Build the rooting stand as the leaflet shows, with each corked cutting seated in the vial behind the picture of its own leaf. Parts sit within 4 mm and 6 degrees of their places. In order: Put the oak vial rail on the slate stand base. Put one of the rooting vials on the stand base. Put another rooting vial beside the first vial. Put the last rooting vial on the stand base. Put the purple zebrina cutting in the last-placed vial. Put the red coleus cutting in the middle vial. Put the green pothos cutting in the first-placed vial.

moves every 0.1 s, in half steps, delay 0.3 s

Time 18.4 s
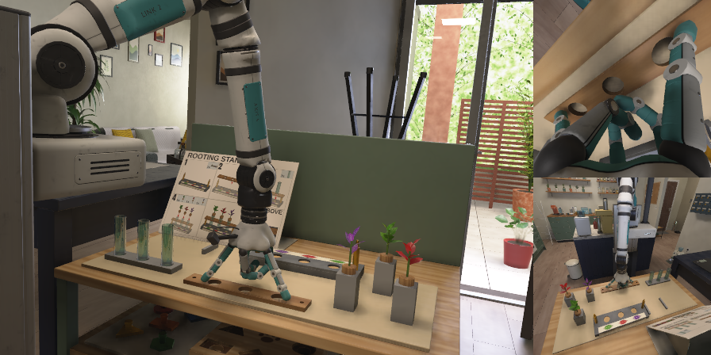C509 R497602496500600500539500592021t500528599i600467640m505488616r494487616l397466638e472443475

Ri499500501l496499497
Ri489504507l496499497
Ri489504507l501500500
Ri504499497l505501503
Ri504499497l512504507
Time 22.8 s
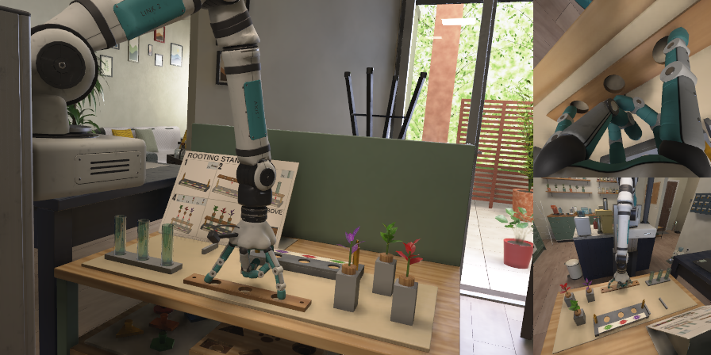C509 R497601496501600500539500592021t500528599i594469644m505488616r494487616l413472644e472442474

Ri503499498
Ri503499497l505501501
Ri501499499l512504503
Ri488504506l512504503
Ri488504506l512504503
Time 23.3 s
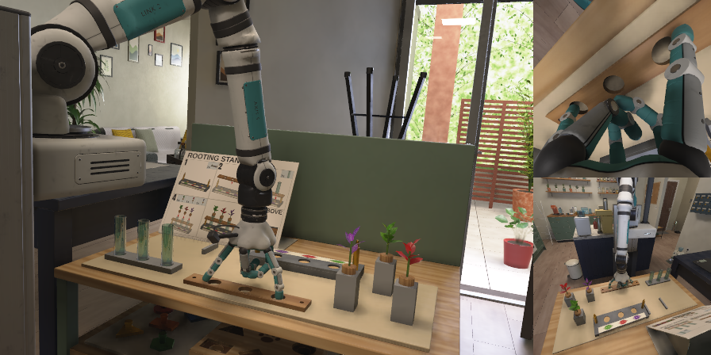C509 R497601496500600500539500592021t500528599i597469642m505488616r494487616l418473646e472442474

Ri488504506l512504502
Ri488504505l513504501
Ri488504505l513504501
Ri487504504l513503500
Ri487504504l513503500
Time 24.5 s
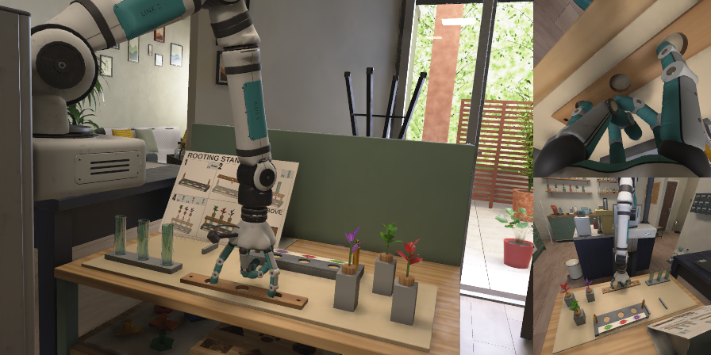C509 R497601496500600500539500592021t500528599i579475650m505488616r494487616l441482650e472442474

R516442518
R534432538
R547430558500498500500
R555434569
R559440571
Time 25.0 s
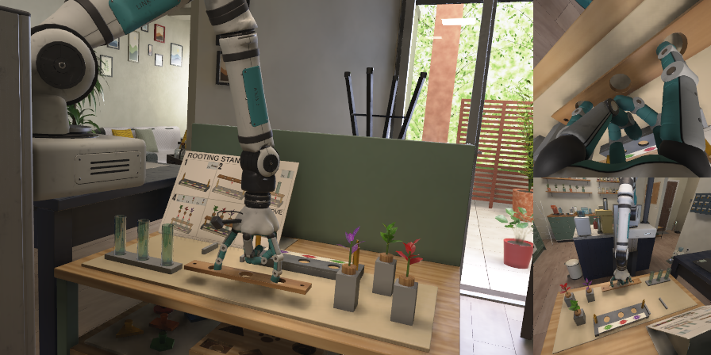C509 R499592499500600501539499592021t500528599i579475650m505488616r494487616l441483650e469437472

R563444573
R563450575
R563454577500498500500
R565460577
R565468575
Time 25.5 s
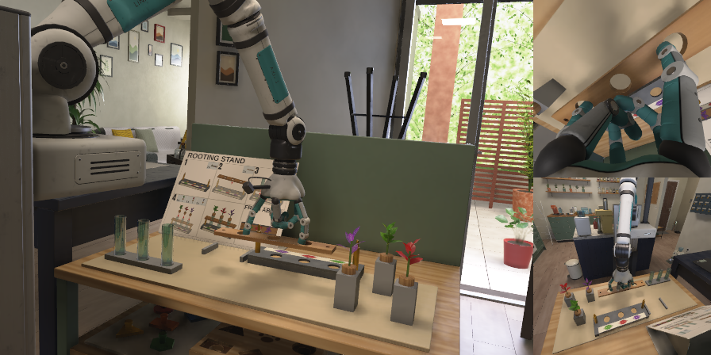C509 R515575518500600500539500592021t500528599i579475650m505488616r494487616l441483650e466435472

R555484565
R542502550502500500500
R524518528
R508526510
R500518500
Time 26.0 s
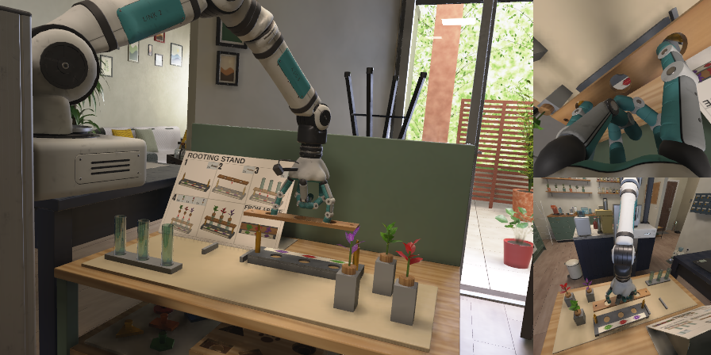C509 R531568538500600500538500593021t500528599i579475650m505488616r494487616l441483650e470445479

hold
hold
hold
R506502492
R510506488500502500500
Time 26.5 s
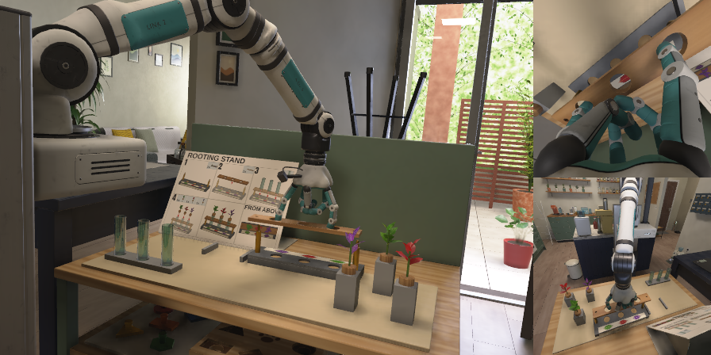C509 R533573540500600501538500593021t500528599i579475650m505488616r494487616l441483650e473452481

R510512488
R506516492
R502520494
R500520498
R498518498
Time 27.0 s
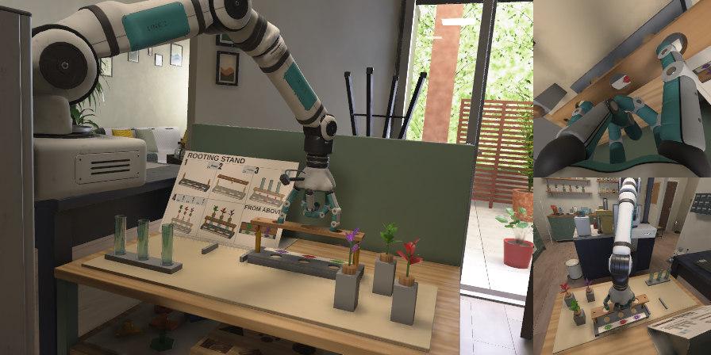C509 R535575539500600500539500592021t500528599i579475650m505488616r494487616l441483650e474453481

R498516498
hold
hold
R498500498
hold
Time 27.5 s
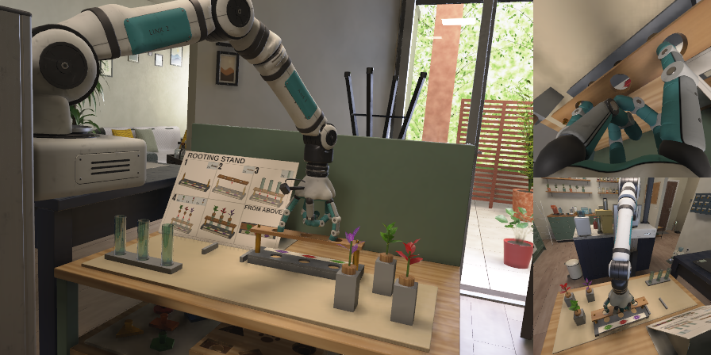C509 R535580539500600500539500592021t500528599i579476650m505488616r494487616l441483650e475456482

Ri504497497l491497500
Ri504496497l488496499
Ri503495497l488496498
R500498498i504497497l488496498
Ri502500498l491496498
Ri502502498
Ri498502500
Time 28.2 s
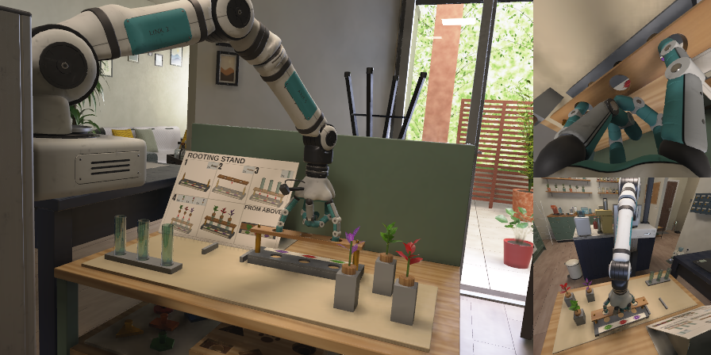C509 R535581539500600500539500592021t500528599i582472647m505488616r494487616l431479650e475457482

Ri495502501
Ri494502501
Ri496501501l500499499
Ri497501501
Ri496501501
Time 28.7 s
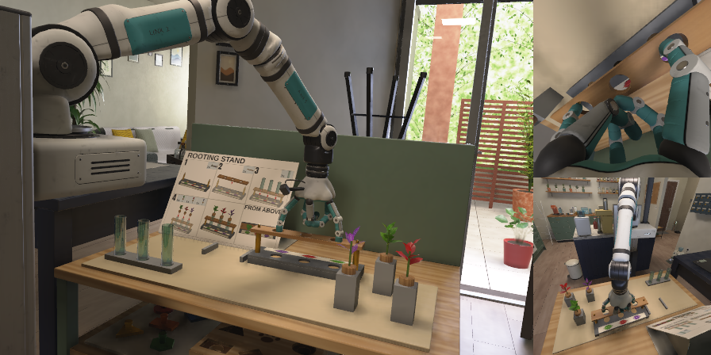C509 R535581539500600500539500592021t500528599i581474646m505488616r494487616l422475648e475457482

Ri495501501
R500494498t500489520i524492491m497510514r503510514l476492490
R500476498t500455545i540487477m509526527r491530530l468490485
R496458496t500448542i529491484m511526523r489530526l467490483
R478450490t500459525i512496490m513524514r489525514l472492483
R448454488t500476508m507519507r492517505
R420460483500498500500t500487502m505513504r495510502l498499498
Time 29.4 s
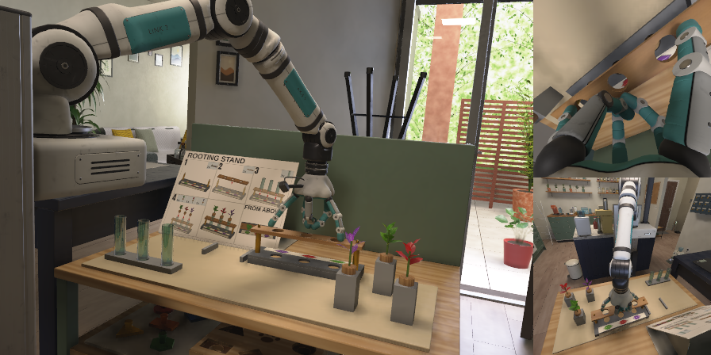C509 R535578539500600501538500592003t500506630i608465633m511503637r489504638l403468640e475456482

R404468481500496500500t500493500m502507501
R396474481i502499498m500503500r500502500
R394478479498496500500t500498500
R396482479
R396484479500496502500i504499496
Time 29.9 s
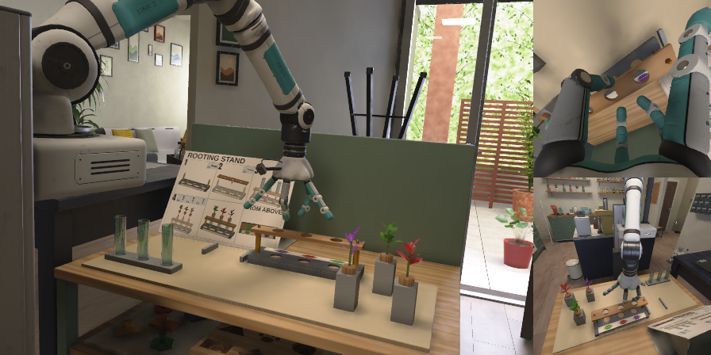C509 R517567535500600501537499593049t500468646i609465633m520526647r480526647l388464630e465439478

R394486479
R394490477500496502500
R394492477
R396494479500496502500
R396496479
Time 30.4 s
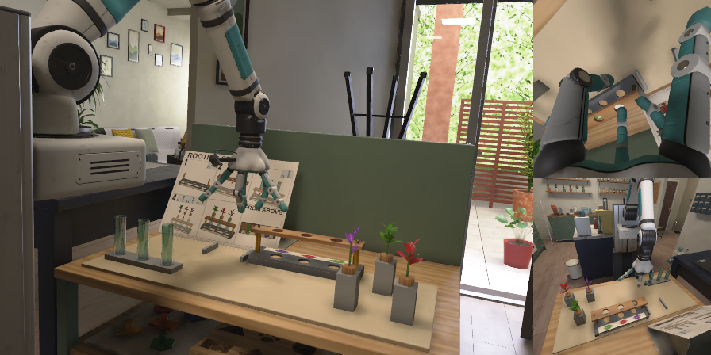C509 R488563530500600501534499594050t500467646i609464633m519527646r480526647l388464630e450425474

R396500477500496500500
R396504477
R400510479498498502500
R418518481498496502500
R440526485
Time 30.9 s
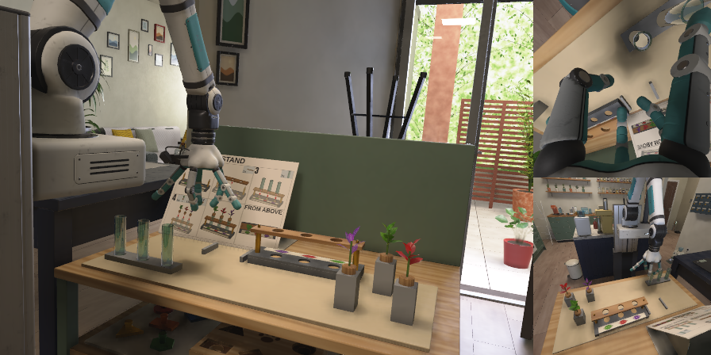C509 R460563524501600501531499595050t500467646i609465633m519527646r480526646l388464630e437417470

R468530490
R490530496
R500518498
hold
hold
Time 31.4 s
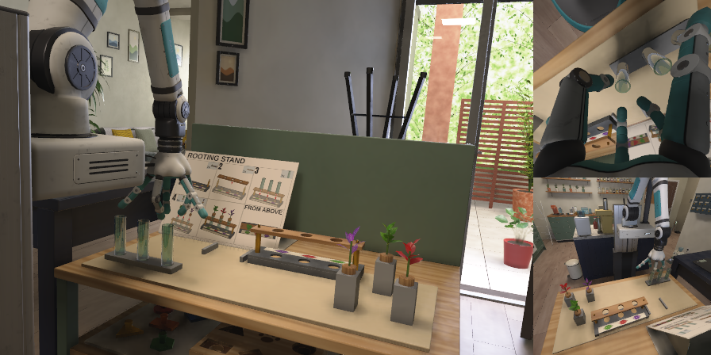C509 R443569521501600500529500596050t500467646i609465633m519527646r480526646l388464630e429417473

hold
R500518496t500501500m499499500r501499500
R500538496t500504500m497496500r503496500
R502542498
R502532498t500504500m497496500r503496500
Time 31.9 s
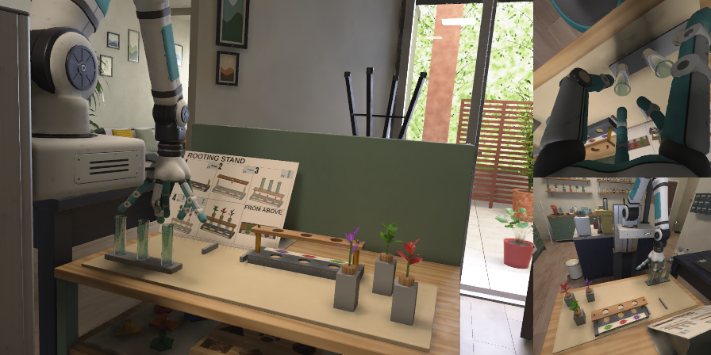C509 R443571521500600500529500596050t500467646i609465633m519527646r480526646l388464630e430418475

R500518496t500504500m497496500r503496500
R500504496502500500500t500504500m497496500r503496500
Rt500504500m497496500r503496500
Rt500504500m497496500r503496500
Rt500504500m497496500r503496500
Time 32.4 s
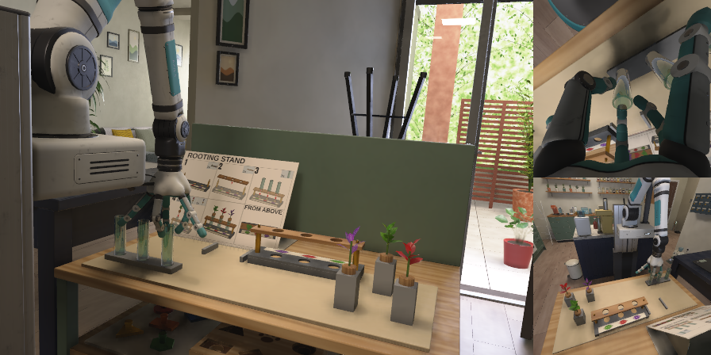C509 R443580521500600500529500596037t500473646i609465633m515522647r484521647l388464630e432424482

Rt500504500m497495500r503496500
Rt500500501m498497500r501499500
R500500496t500504498i503499497m497496498r503496498
R500496496t500509495i500500499m495493495r506493495l503501502
R500476496t500513492i497501503m493491493r508491493l506502505
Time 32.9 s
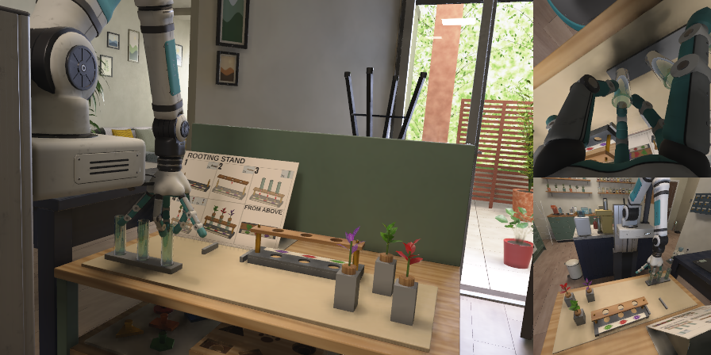C509 R443580521500600500529500596026t500478647i609465633m512517648r488516647l388464630e432423481

R504454498t500512493i495502504r507491494l507502506
R522446498500498500500i495502504l505502504
R544448500i496501503l503501502
R572452503500496500500i495501503
R594454505500494500500i497501502l503501502
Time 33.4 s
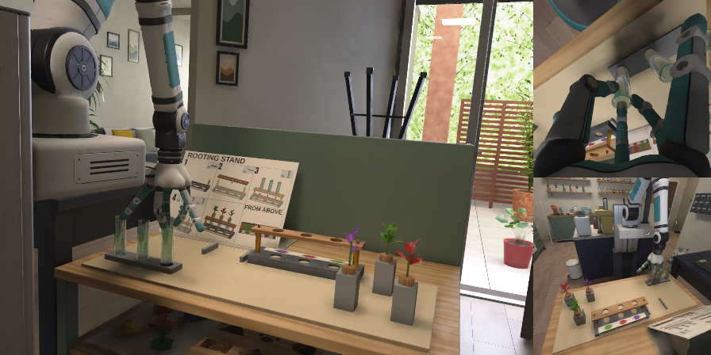C509 R444573521500600500529500596024t500479646i604466637m511516646r488515646l397466638e431420478

R604458503500492500500i497501502m494491495l504501503
R606462503500492500500i496501502
R606466503500492500500
R606470503500492498500i497501502l499500499
R608472505500492498500i496502502
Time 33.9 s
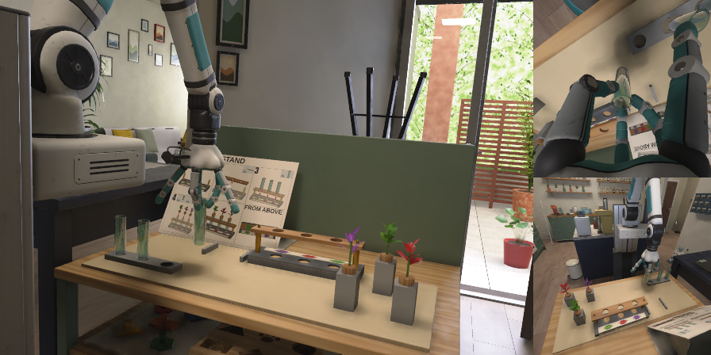C509 R466561522500600501524500597024t500479646i599468641m511516646r488515646l401468641e437416469

R608472505500492498500
R608474503500494498500
R608476503500494498500i497501501
R608478505500492500500
R608480505500492500500
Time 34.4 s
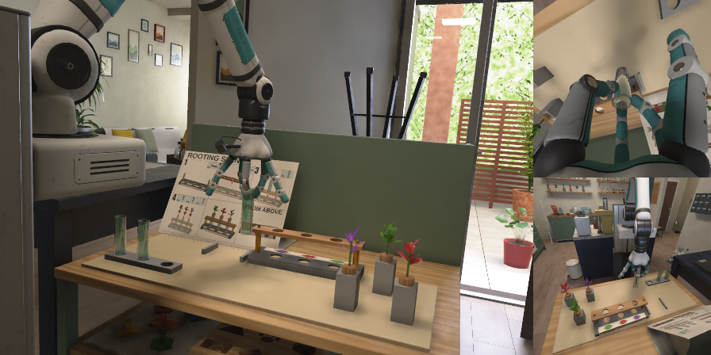C509 R495554524500600501516500599024t500479646i592470644m512516646r488515646l405469643e448419467

R610482503500492498500
R610484503500492498500
R608488505502492498500
R606494505502494498500
R590502503500494498500
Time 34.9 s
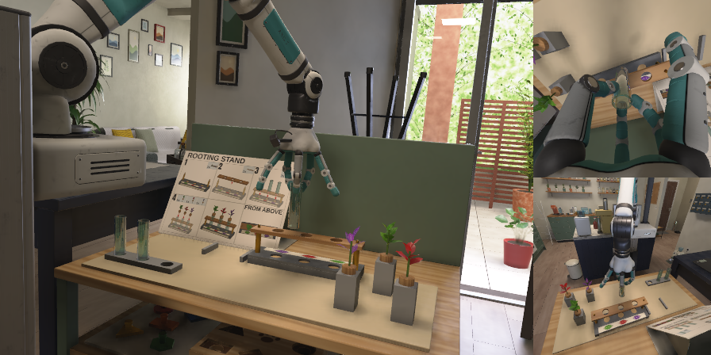C509 R525549526499600500509500600024t500479646i589471645m512516646r488515646l405469643e461428469

R570512501
R538522500500498498500
R512526500
R500516500
hold
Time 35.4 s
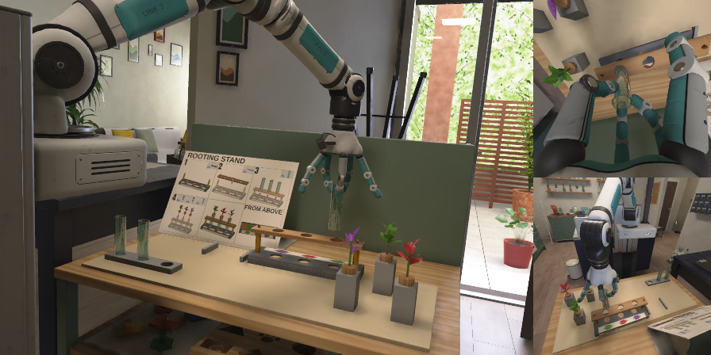C509 R549550527500600500504500600024t500479646i589471645m512516646r488515646l405469643e475443471

hold
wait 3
R496498500
hold
hold
hold
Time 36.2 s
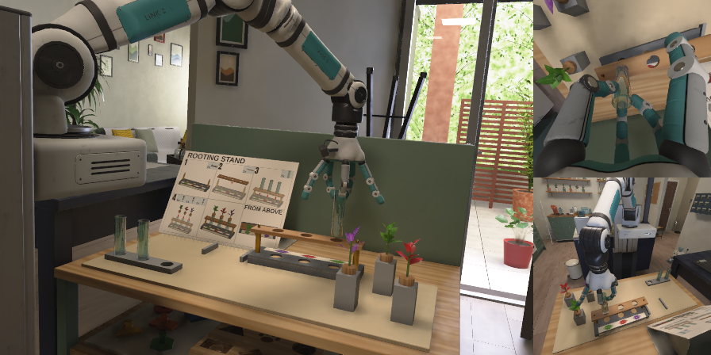C509 R550553528500600500504500600024t500479646i589471645m512516646r488515646l405469643e476446472

R500508498
R500520500498500502500
R500526500
R500530500
R498544498
R498556498
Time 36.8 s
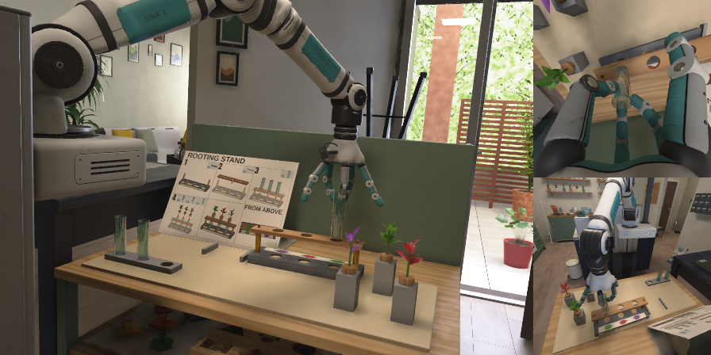C509 R550556528500600500504500600024t500479646i589471645m512516646r488515646l405469643e477447473

R498560498
R498554498
R498540498
R498526498
R498512498
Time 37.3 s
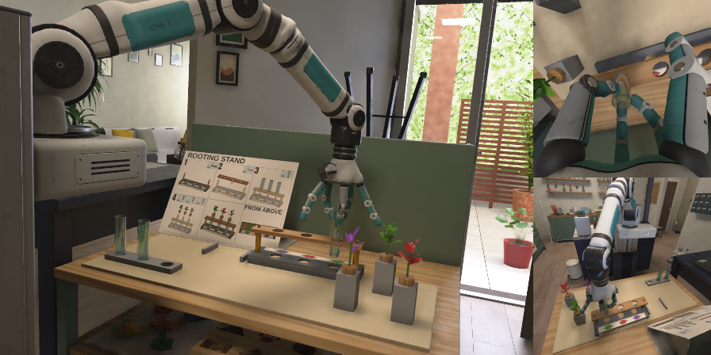C509 R550569528499600499504501600024t500479646i589471645m512516646r488515646l405469643e480455475

hold
hold
Rt500506498m497495498r503496498l497499498
Rt500501500m500499500r500499500l499500500
Rt500499500m500501500r500501500
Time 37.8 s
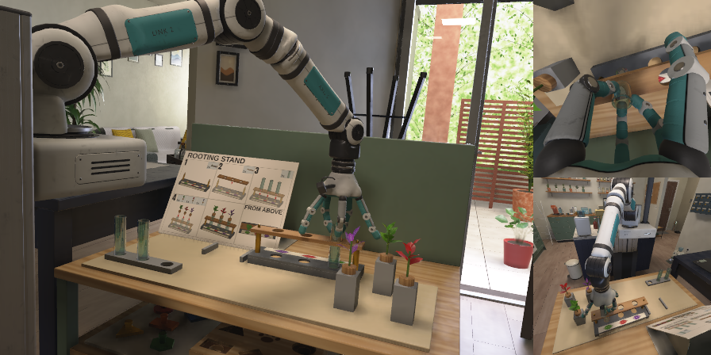C509 R550576528499600499504501600024t500479645i589471645m512516646r488515646l405469643e481458476

hold
Rt500499499m500501499r500501499
Ri502499499m501501500r499501500
Rt500495500i506498497m504506500r496506500l496498497
Rt500491501i514495492m506508500r494509500l490496493
Rt500491501i515495490m506508500r494509500l487496491
Ri514495490l488496491
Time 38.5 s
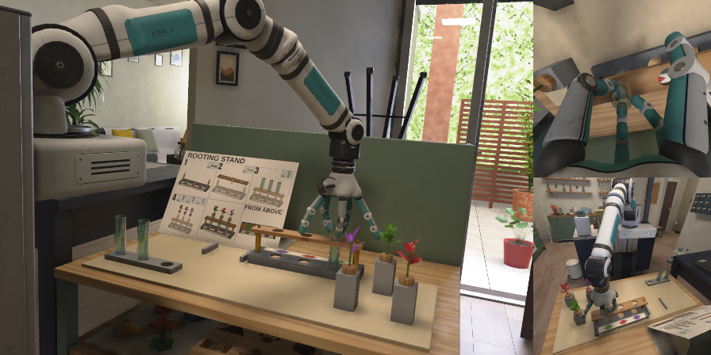C509 R550576528499600499504501600029t500476645i590471644m513518646r487517646l404469643e481458476

Rt500498500i510497492l493498494
Ri507498495l495498495
R498484500i504499497l497499497
R498460500
R494448498
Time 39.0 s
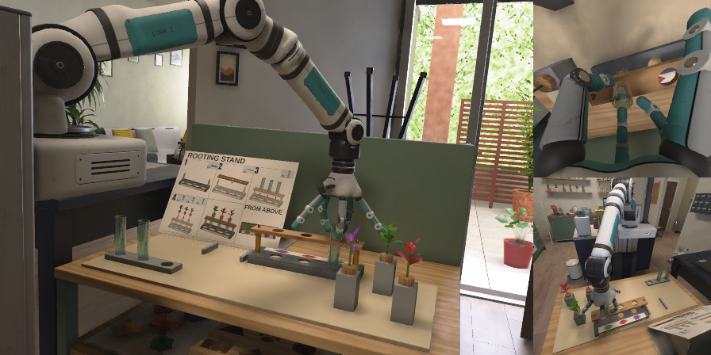C509 R550576528499600499504501600050t500467646i610464632m519527646r481527646l391465632e481458476

R484450498l496499496
R460460498
R430468499
R406474499
R394478499
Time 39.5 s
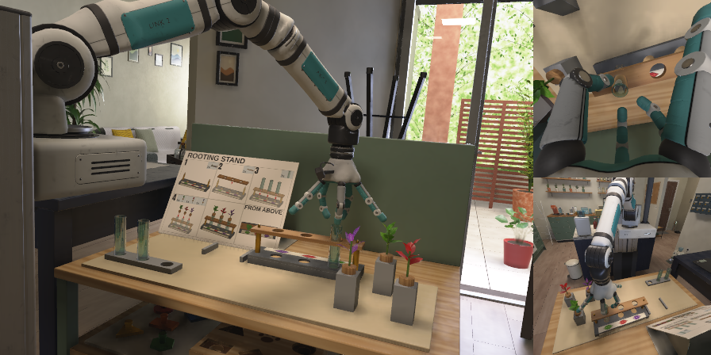C509 R548566528500600499504501600051t500467646i612464630m519527646r480527646l390464632e479452475

R392484499
R392490499
R392492499
R392492499
R392494499
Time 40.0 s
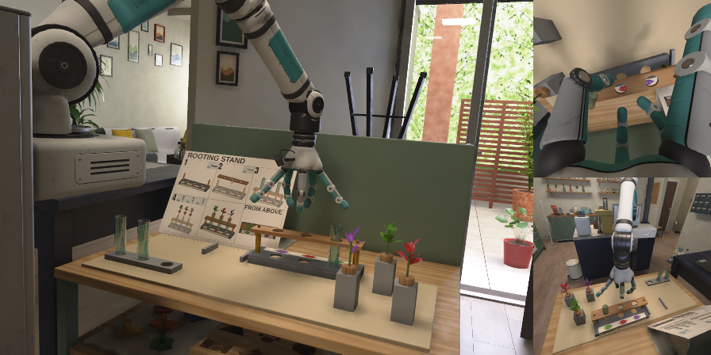C509 R522560528500600500504500600051t500467646i612464630m519527646r480527646l390464632e466435473

R392496499
R392496499
R392498499
R392500499
R392502497
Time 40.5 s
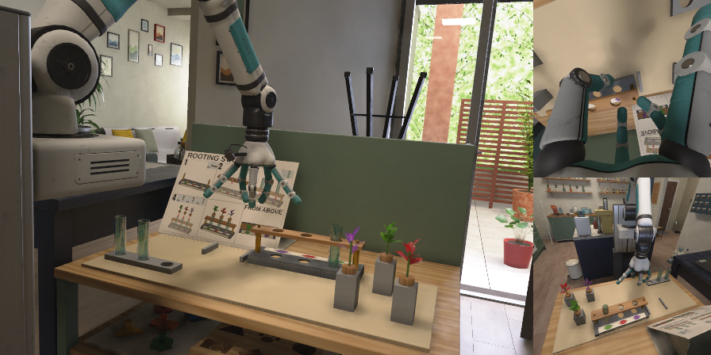C509 R492559528500600499504501600051t500467646i612464630m519527646r480527646l390464632e451424472

R394502497502500500500
R394504499
R394504499
R394506499
R396512497
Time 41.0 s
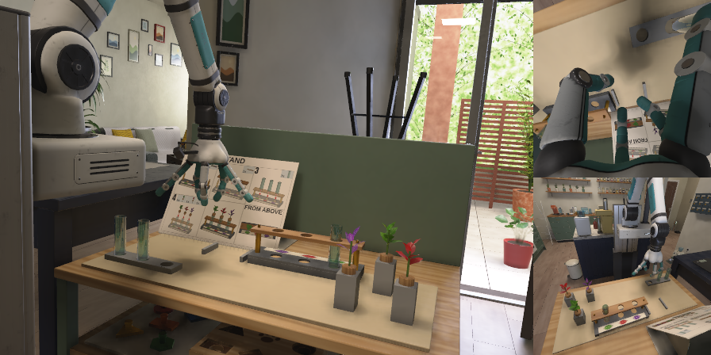C509 R463560528501600500504500600051t500467646i612464630m519527646r480527646l390464632e437418471

R396516497
R408520497
R428524497
R454528498
R480530498
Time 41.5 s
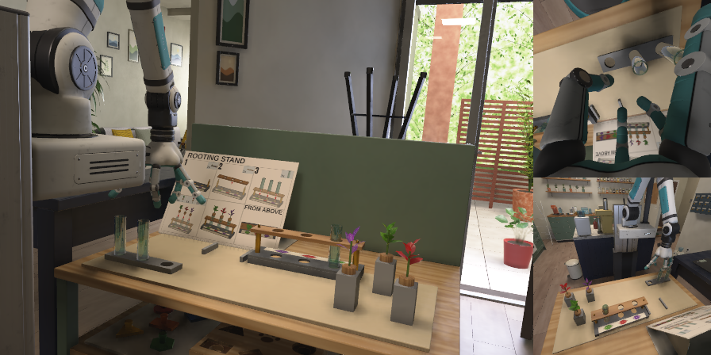C509 R434563528501600500504500600051t500467646i612464630m519527646r480527646l390464632e425416472

R496524498
hold
R502500498
hold
hold
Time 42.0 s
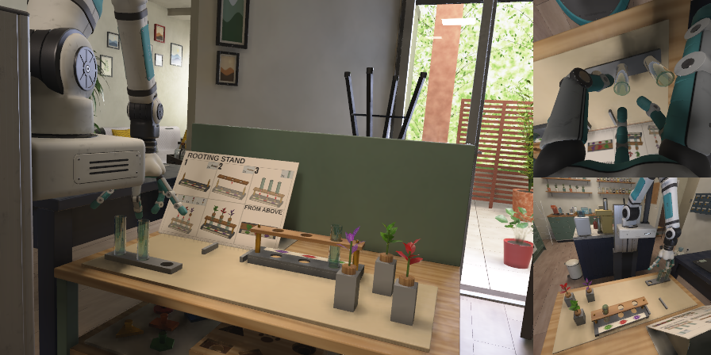C509 R426571528500600500504500600051t500467646i612464630m519527646r480527646l390464632e421419478

hold
hold
R502498496
hold
R502498496
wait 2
R500520496t500501500m499499500r501499500l497499497
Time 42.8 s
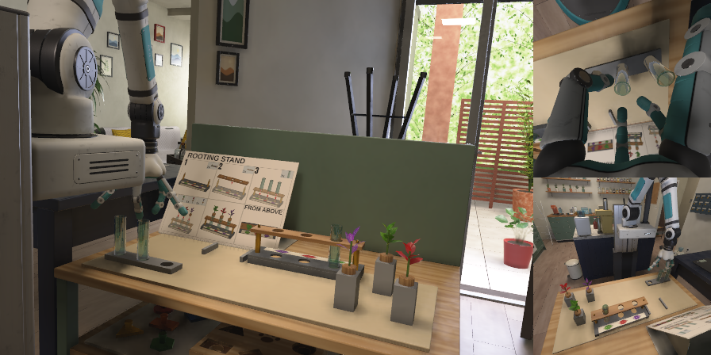C509 R426571528500600500504500600051t500467646i612464630m519527646r480527646l390464632e421419478

R500538494t500505500m497496500r503496500
R500542496
R500532498t500505500m497496500r503496500
R500518496t500505500m497496500r503496500
Rt500505500m497496500r503496500
Rt500505500m497496500r503496500
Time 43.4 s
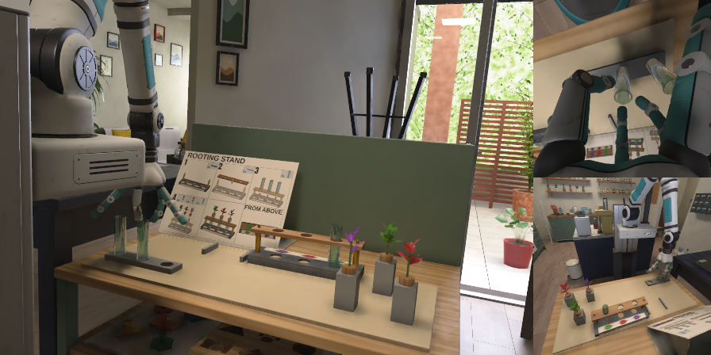C509 R426577528500600500504500600043t500471646i612464630m517524647r482524646l390464631e421423483

Rt500505500m497496500r503496500
Rt500505500m497496500r503496500
Rt500505500m497496500r503496500
Rt500502499m498498499r501498499l498499498
Rt500506496i499500501m496494496r504495496l500500499
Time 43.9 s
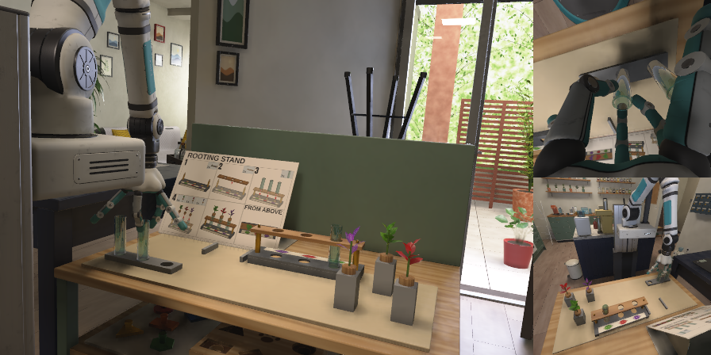C509 R426580528500600500504500600029t500478646i612464630m513519647r486519647l389464631e422424485

R502496498t500511493i495501504m493491494r506491494l503501503
R502476498t500513493i492502506m493491494r507491494l506502505
R504454498i494502505l506502505
R520444498500498500500i494502505l505502504
R542446498500494500500i494502504l505501503
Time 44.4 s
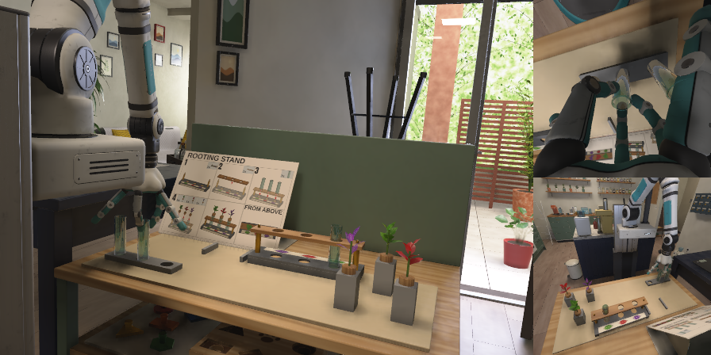C509 R426579528500600500504500600025t500480646i609465633m512517646r488517646l392465634e422424484

R572452501500492500500i494502504l503501502
R592456503500492500500i495502504l503501502
R602460505500490500500i494502504l505502503
R606462505500490500500i496501502
R606466503500490498500i500500499
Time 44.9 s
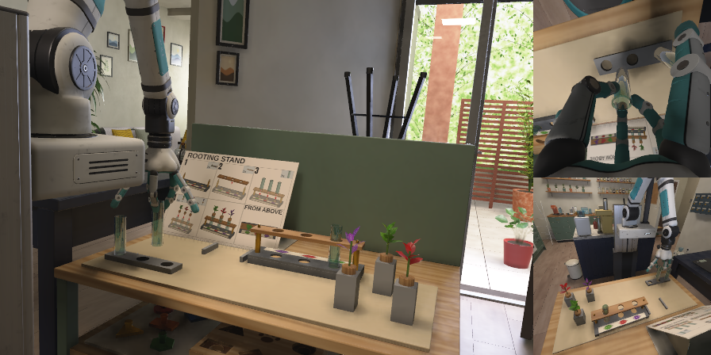C509 R437566528500600500499500600024t500481646i599468640m512517646r488517646l400467639e425417475

R606468503500490498500i499500500r506491495l504501502
R606470503500488498500i496501502
R608472505500488500500
R608474505500490500500i496502502l503501501
R608476503500490498500
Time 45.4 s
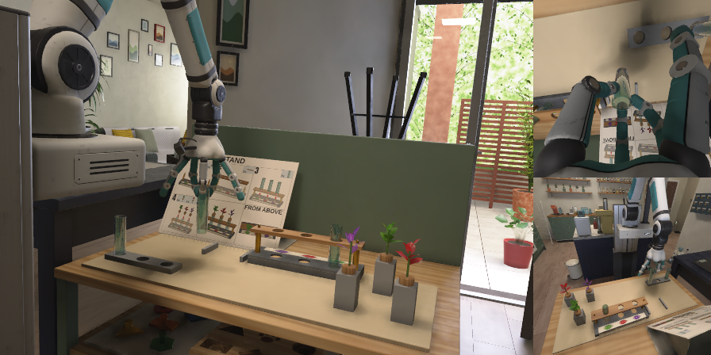C509 R466557530499600500490500599024t500481646i595469642m512517646r488517646l406470643e436417470

R608478503500490498500i498501501l503501501
R608480503500490498500
R608482503502490498500
R608484503502488498500
R608488505500488500500
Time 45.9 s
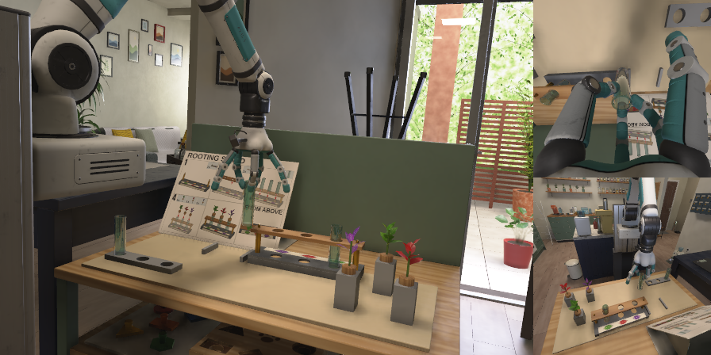C509 R495550532499600500480500598024t500481646i590471645m512517646r488517646l410471645e447421470

R604494505500490500500
R590504503500492498500
R570512501500494498500
R538520500
R514526498502498498500
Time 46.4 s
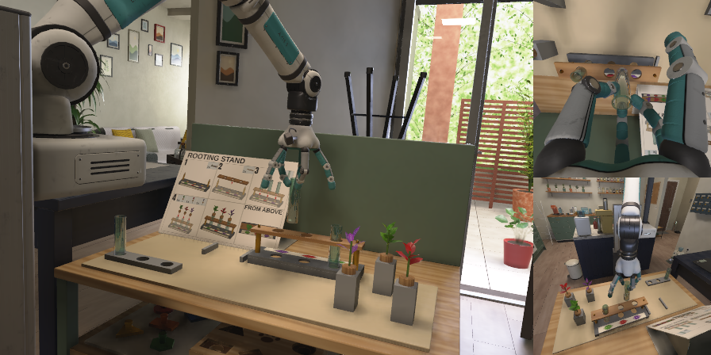C509 R524548534499600501470499595024t500481646i590471645m512517646r488517646l411471645e461431472

R500518498
hold
hold
hold
hold
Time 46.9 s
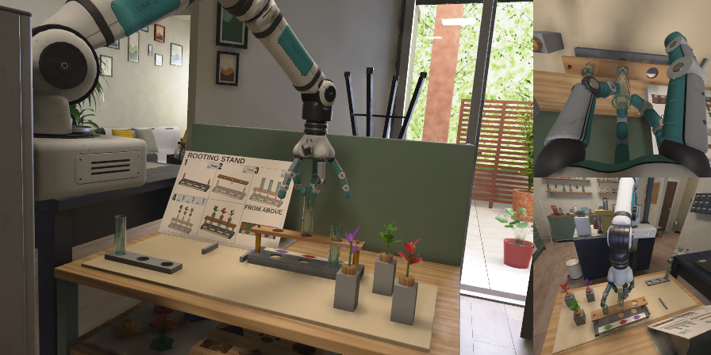C509 R532553535500600501467499594024t500481646i590471645m512517646r488517646l411471645e468438474

hold
hold
R498496498
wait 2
R498498498
hold
R498502500498500500500
R498510500496500500500
R496518500
R498522498
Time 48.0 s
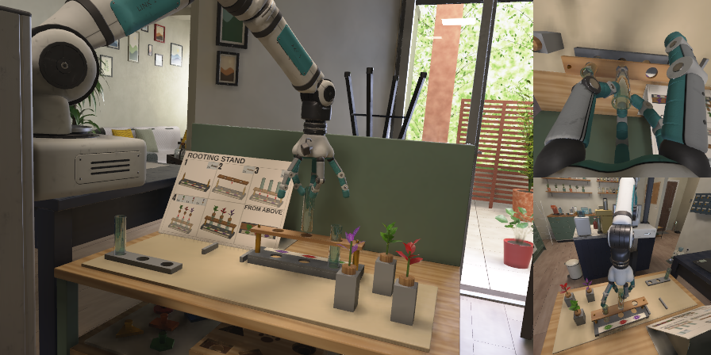C509 R531553535500600501467499594024t500481646i590471645m512517646r488517646l411471645e467438474

R498526496
R500530498
R500540498
R498552498
R498552498
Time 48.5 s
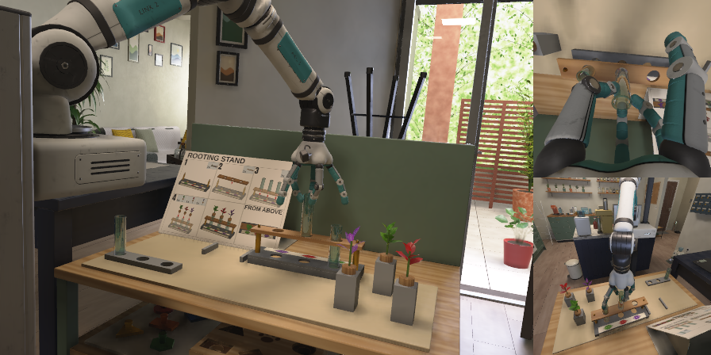C509 R531558535500600499467501594024t500481646i590471645m512517646r488517646l411471645e468441476

R498544498
R500534498m494491495
R500524498
R498514498
R498506498
